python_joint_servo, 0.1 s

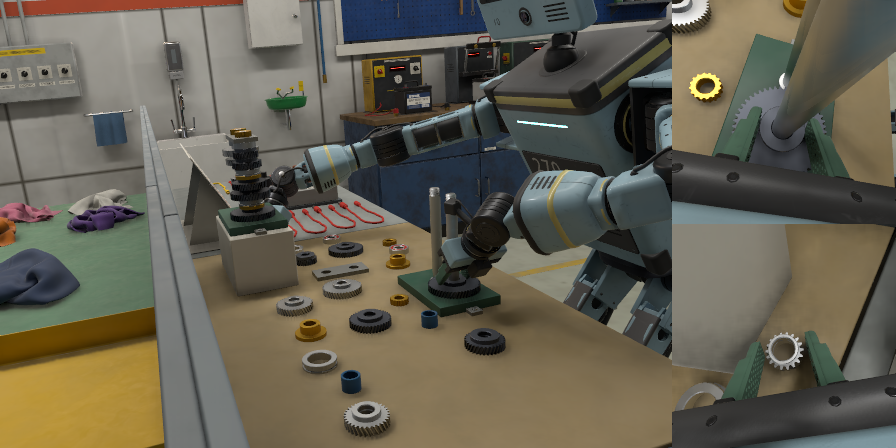R joints 101 37 -84 26 -49 51 -69, 742 -434 18, 57 42 -71, 60 -80 1, 45. L joints 111 53 -104 117 -77 35 -37, 438 94 52, 3 -71 -71, -100 -4 0, 47. Torso joints 390. Base. Camera 969 1089 475, -28 -93 -26, -95 31 -8
right.servo_j([1.768, 0.650, -1.471, 0.449, -0.859, 0.892, -1.202])
right.gripper.move(0.045)
left.servo_j([1.935, 0.926, -1.808, 2.049, -1.338, 0.608, -0.650])
left.gripper.move(0.047)
torso.move(0.390)
base.move(0.000, 0.000, 0.000)

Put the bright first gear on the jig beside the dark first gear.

right.servo_j([1.768, 0.645, -1.469, 0.438, -0.857, 0.896, -1.207])
right.gripper.move(0.022)
left.servo_j([1.932, 0.923, -1.810, 2.047, -1.344, 0.604, -0.647])
left.gripper.move(0.062)
